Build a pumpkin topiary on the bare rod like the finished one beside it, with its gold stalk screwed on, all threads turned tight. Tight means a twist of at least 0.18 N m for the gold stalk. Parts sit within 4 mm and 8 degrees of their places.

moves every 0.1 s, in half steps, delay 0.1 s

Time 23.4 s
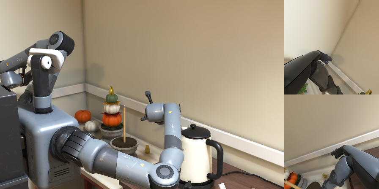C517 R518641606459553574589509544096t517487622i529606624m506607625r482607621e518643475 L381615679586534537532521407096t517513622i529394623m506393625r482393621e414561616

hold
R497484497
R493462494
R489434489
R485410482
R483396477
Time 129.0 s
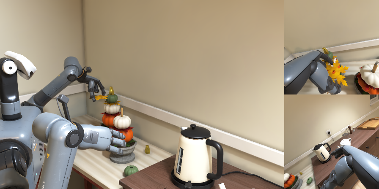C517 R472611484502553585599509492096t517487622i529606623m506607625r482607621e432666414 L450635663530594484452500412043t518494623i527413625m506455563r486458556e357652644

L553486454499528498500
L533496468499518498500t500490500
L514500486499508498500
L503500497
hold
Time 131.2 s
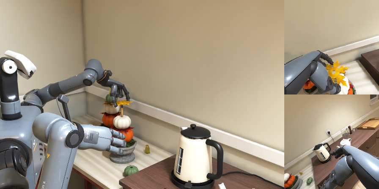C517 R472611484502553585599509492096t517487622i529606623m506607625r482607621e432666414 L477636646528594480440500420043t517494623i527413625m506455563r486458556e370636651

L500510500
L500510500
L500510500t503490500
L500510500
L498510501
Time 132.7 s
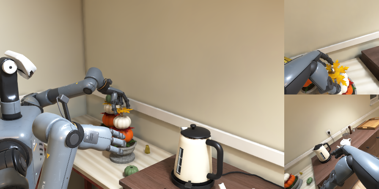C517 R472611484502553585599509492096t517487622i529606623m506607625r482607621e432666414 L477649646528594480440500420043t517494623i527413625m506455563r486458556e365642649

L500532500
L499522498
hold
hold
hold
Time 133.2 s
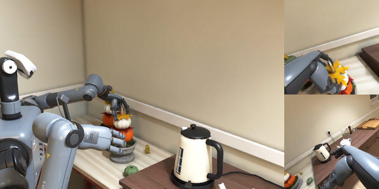C517 R472611484502553585599509492096t517487622i529606623m506607625r482607621e432666414 L477654646528594480440500420043t517494623i527413625m506455563r486458556e364643648

Lt500495500i499506500
Lt500499500i500501500
Lt500501500i500499500
Lt500501500i500498500
Lt500502500i500498500
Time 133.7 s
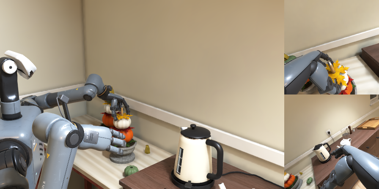C517 R472611484502553585599509492096t517487622i529606623m506607625r482607621e432666414 L477654646528594480440500420046t516496623i527411625m506455563r486458556e364643648

Lt500503500i500498500
Lt501509500i501492500m500501504r500501504
Lt500510500i501490500m500502507r500502506
Lt500507500m500501508r500502508
Lt500503500m500500506
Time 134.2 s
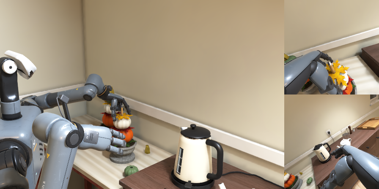C517 R472611484502553585599509492096t517487622i529606623m506607625r482607621e432666414 L477654646528594480440500420061t516507623i528401625m506457570r487460562e364643648

Lm500499505r500500504
hold
hold
Lr500500501
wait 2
L499484503
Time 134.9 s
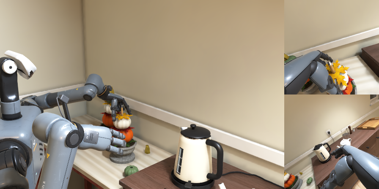C517 R472611484502553585599509492096t517487622i529606623m506607625r482607621e432666414 L477654646528594480440500420063t517507623i528400625m506456575r487460567e364643648

L497466503
L490458508
L480458514501500502500
L470458522
L465460526
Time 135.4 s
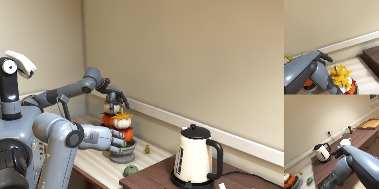C517 R472611484502553585599509492096t517487622i529606623m506607625r482607621e432666414 L473643649527594480440500420063t517507623i528400625m506456575r487460567e365643648

L471470524
L480480516
L490490508
hold
hold
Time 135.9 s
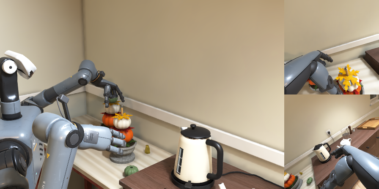C517 R472611484502553585599509492096t517487622i529606623m506607625r482607621e432666414 L468638653527594480440500420063t517507623i528400625m506456575r487460567e364645648

hold
R500494500 L500496500e494490500
R500486500e502484499 L500486500e496482500
R500476500e500476500 L500474500e500474500
R500466500e498466501 L500464500e500466500
R500456500e500456500 L500456500e500458500
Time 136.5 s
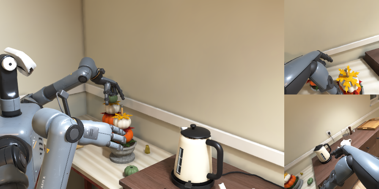C517 R472605484502553585599509492096t517487622i529606623m506607625r482607621e432661414 L468633653527594480440500420063t517507623i528400625m506456575r487460567e364639648

R500448500e503448497 L500450500e503454501
R500448500e505448496 L500448500e503454501
R500452500e504452499 L500452500e503456501
R500456500e502458499 L500456500e500458500
R500462500e498462501 L500462500e497460499
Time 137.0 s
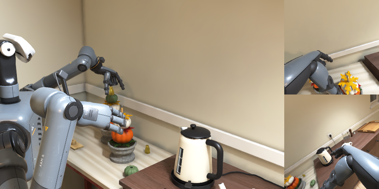C517 R472592484502553585599509492096t517487622i529606623m506607625r482607621e433647413 L468620653527594480440500420063t517507623i528400625m506456575r487460567e364627648

R500462500e498462501 L500460500e497460499
R500458500e500458500 L499458498e500460500
R499460498e500460500 L500460500e500460500
R500462500e500464500 L500464500e497462499
R500460500e500460500 L500460500e500462500
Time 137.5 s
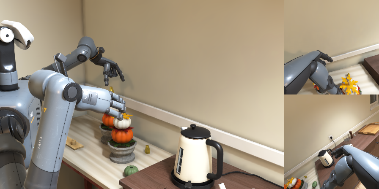C517 R472581484502553585599509492096t517487622i529606623m506607625r482607621e433637413 L468609653527594480440500420063t517507623i528400625m506456575r487460567e364616648

R500460500e500462500 L500460500e500462500
R500460500e500462500 L500460500e500460500
R500460500e500460500 L500460500e500460500
R500460500e500460500 L500460500e500460500
R500462500e498462501 L500462500e497462499
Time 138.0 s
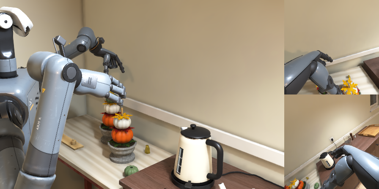C517 R472570484502553585599509492096t517487622i529606623m506607625r482607621e433625413 L468598653527594480440500420063t517507623i528400625m506456575r487460567e364605648

R498460501e500460500 L500458500e497460499
R498460501e500460500 L500460500e500460500
R500462500e500462500 L500462500e499462498
R500462500e498462501 L500462500e497462499
R500466500e495468504 L500466500e495464498
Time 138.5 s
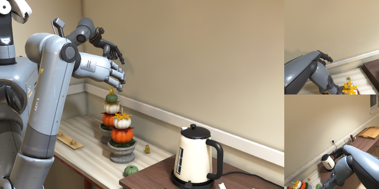C517 R472559484502553585599509492096t517487622i529606623m506607625r482607621e433615413 L468587653527594480440500420063t517507623i528400625m506456575r487460567e364594648

R499474498e493476505 L499476498e494470496
R499486498e497486503 L499486498e495482498
R500496500
hold
L501498502
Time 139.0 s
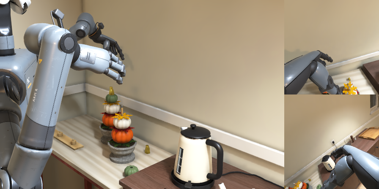C517 R472556484502553585599509492096t517487622i529606623m506607625r482607621e432612414 L468584652527594480440500420063t517507623i528400625m506456575r487460567e364590648

hold
hold
hold
Lt500501500i500498500m500500508
Lt500503499i500496499m500490529
Lt500504499i500495499m500463546
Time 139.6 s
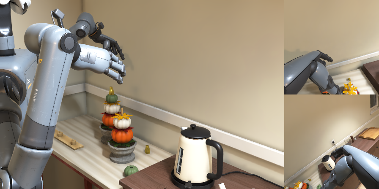C517 R472556484502553585599509492096t517487622i529606623m506607625r482607621e432611414 L468583653527594480440500420066t517509623i529397625m506455587r487460567e364590648

Lt500504499m500441538
Li500497499m500456519
Lm500475501
Lm500489499
hold
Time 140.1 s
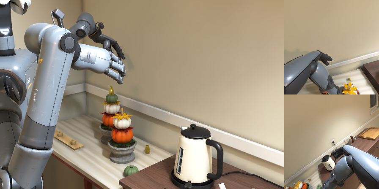C517 R472556484502553585599509492096t517487622i529606623m506607625r482607621e432611414 L468583653527594480440500420096t516512622i529394623m506397625r487460567e364590648

L508502504t500497501i500504501m500505500
L526508512500502500500t500496501m500504500
L545522513500504500500i500505501m500504500
L561542498500506500500t500496501i500505500m500503500
L565558480499508498500t500496501i500502500m500501500
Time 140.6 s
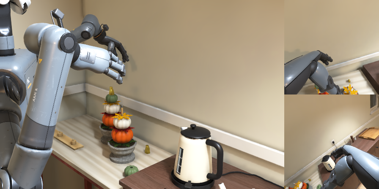C517 R472556484502553585599509492096t517487622i529606623m506607625r482607621e432611414 L477588654526594479438500422091t517508623i528401625m506400625r487460567e367586650

L558568461499508498500t500491502i500502501m500503500r500500498
L548574446500506500500t500499500i500501500m500501500r500500499e513480506
L539576438500506500500t500497501i500503500m500502500e513474506
L532578437499508498500t500494501i500504500m500503500r500500498e517480504
L527580434499508498500t500502499i500499500m500500499r500500501e521480505
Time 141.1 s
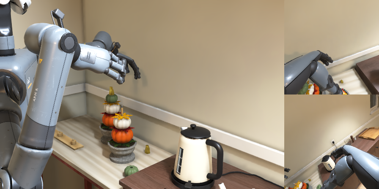C517 R472556483502553585599509492096t517487622i529606623m506607625r482607621e432611414 L490608640524594477432500426081t517501625i528405625m506403625r487460565e372580651

L524578433499508498500t500503499m500499500e526470505
L521580432499508498500e533468507
L518580434499508498500e542474503
L513582437499506498500e541502506
L510584441498506501500e539554502
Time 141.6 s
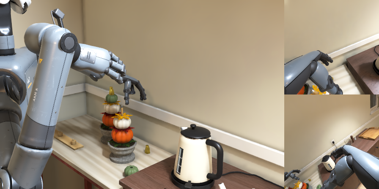C517 R472556483502553585599509492096t517487622i529606623m506607625r482607621e432612414 L495630623524594476428500431085t517504624i528403625m506402625r487460567e382574653

L511584438498508501500e529590498
L508588441497508499500e524598489
L502588444499508498500e517590483
L497590448500508500500e511584479
L494592455500508500500e506572476
